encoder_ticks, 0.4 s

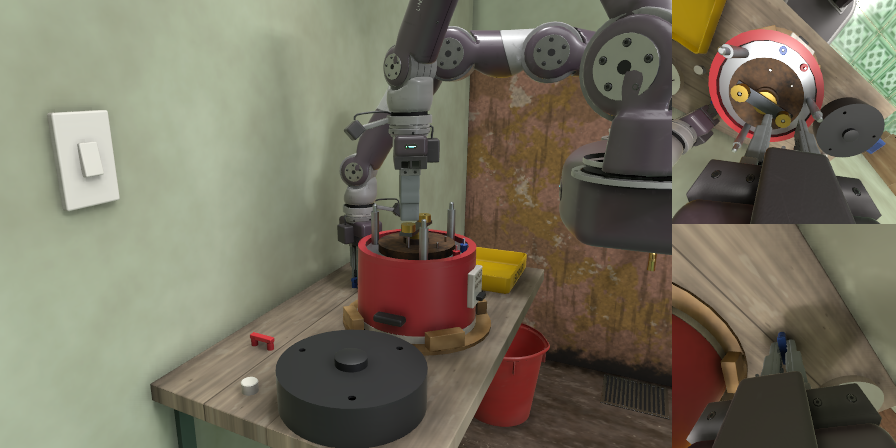R joints -11 77 -2 72 0 33 -49, 544 -93 23, 0 0 -100, 87 -50 0, 10. L joints -24 18 27 105 0 29 -130, 380 44 209, 0 0 -100, -44 90 0, 34. Torso joints 812. Base. Camera 59 804 402, 50 -83 -25, -86 -51 -3
1921,2928,2027,2863,2049,2424,1491,10,1770,2258,2354,3248,2049,2380,572,34,812,0,0,2048

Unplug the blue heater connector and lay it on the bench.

1921,2931,2027,2861,2052,2422,1489,0,1770,2286,2371,3238,2050,2343,571,34,811,0,0,2048
